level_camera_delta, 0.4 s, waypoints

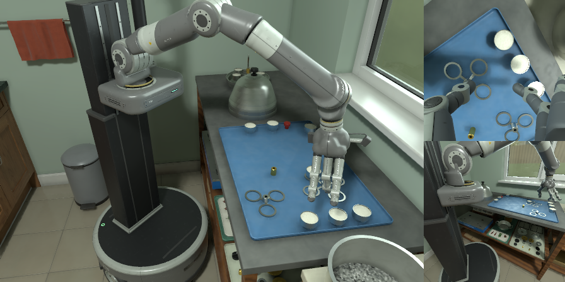R 356 619 749, 15 99 -8, -47 0 -88, 73, tips 0 -49 176, 30 121 160, 0 47 178, -30 121 160. Base. Camera 1508, -1 54 84, 100 2 0

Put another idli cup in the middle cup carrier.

R506508425499505500501t500500500i500505496m500500500r500505496 B500500500
